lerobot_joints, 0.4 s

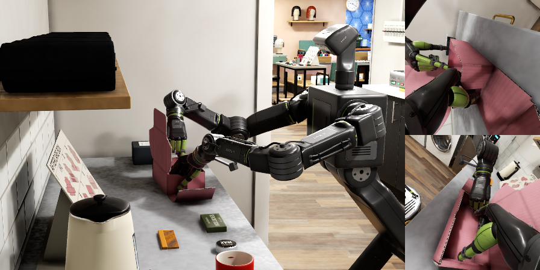R joints 63 24 -28 69 77 -102 -57, 559 -171 91, 1 0 -100, 5 100 0, 71, tips 15 -12 123, 15 104 124, 6 44 74, -10 40 66, -21 39 60. L joints 74 23 -82 87 64 -42 -35, 583 -33 25, 58 -1 -81, 1 100 0, 0, tips 17 -43 124, 22 -56 126, 5 -53 124, -11 -50 120, -27 -50 109. Torso joints 395. Base. Camera 815 1769 576, -17 -97 -20, -99 17 0
{"right_j1.pos": 62.8, "right_j2.pos": 23.8, "right_j3.pos": -27.8, "right_j4.pos": 68.8, "right_j5.pos": 76.9, "right_j6.pos": -102.3, "right_j7.pos": -57.1, "right_grip.pos": 74, "right_thumb_x.pos": 15.3, "right_thumb_y.pos": -12.2, "right_thumb_z.pos": 123.0, "right_index_x.pos": 15.1, "right_index_y.pos": 103.8, "right_index_z.pos": 124.4, "right_middle_x.pos": 6.2, "right_middle_y.pos": 44.1, "right_middle_z.pos": 74.0, "right_ring_x.pos": -9.6, "right_ring_y.pos": 40.1, "right_ring_z.pos": 66.3, "right_little_x.pos": -21.4, "right_little_y.pos": 39.0, "right_little_z.pos": 59.8, "left_j1.pos": 74.1, "left_j2.pos": 23.0, "left_j3.pos": -81.9, "left_j4.pos": 87.0, "left_j5.pos": 64.0, "left_j6.pos": -42.2, "left_j7.pos": -35.4, "left_grip.pos": 0, "left_thumb_x.pos": 16.8, "left_thumb_y.pos": -42.6, "left_thumb_z.pos": 123.9, "left_index_x.pos": 21.9, "left_index_y.pos": -55.5, "left_index_z.pos": 126.2, "left_middle_x.pos": 4.8, "left_middle_y.pos": -52.9, "left_middle_z.pos": 123.9, "left_ring_x.pos": -11.4, "left_ring_y.pos": -49.9, "left_ring_z.pos": 120.4, "left_little_x.pos": -27.0, "left_little_y.pos": -50.0, "left_little_z.pos": 108.9, "t1.pos": 395.1, "forward.pos": 0.0, "left.pos": 0.0, "turn_left.pos": 0.0}

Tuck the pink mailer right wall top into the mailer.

{"right_j1.pos": 59.4, "right_j2.pos": 22.0, "right_j3.pos": -30.3, "right_j4.pos": 60.3, "right_j5.pos": 75.6, "right_j6.pos": -99.0, "right_j7.pos": -70.6, "right_grip.pos": 74, "right_thumb_x.pos": 15.3, "right_thumb_y.pos": -11.6, "right_thumb_z.pos": 123.0, "right_index_x.pos": 14.8, "right_index_y.pos": 104.9, "right_index_z.pos": 124.1, "right_middle_x.pos": 6.3, "right_middle_y.pos": 43.8, "right_middle_z.pos": 74.6, "right_ring_x.pos": -10.2, "right_ring_y.pos": 40.3, "right_ring_z.pos": 66.1, "right_little_x.pos": -21.2, "right_little_y.pos": 38.9, "right_little_z.pos": 59.7, "left_j1.pos": 74.0, "left_j2.pos": 23.0, "left_j3.pos": -81.9, "left_j4.pos": 87.0, "left_j5.pos": 63.9, "left_j6.pos": -42.1, "left_j7.pos": -35.3, "left_grip.pos": 11, "left_thumb_x.pos": 16.1, "left_thumb_y.pos": -32.8, "left_thumb_z.pos": 123.8, "left_index_x.pos": 19.0, "left_index_y.pos": -64.5, "left_index_z.pos": 126.1, "left_middle_x.pos": 4.8, "left_middle_y.pos": -62.3, "left_middle_z.pos": 124.3, "left_ring_x.pos": -11.5, "left_ring_y.pos": -59.6, "left_ring_z.pos": 120.6, "left_little_x.pos": -26.9, "left_little_y.pos": -60.9, "left_little_z.pos": 108.9, "t1.pos": 395.1, "forward.pos": 0.0, "left.pos": 0.0, "turn_left.pos": 0.0}
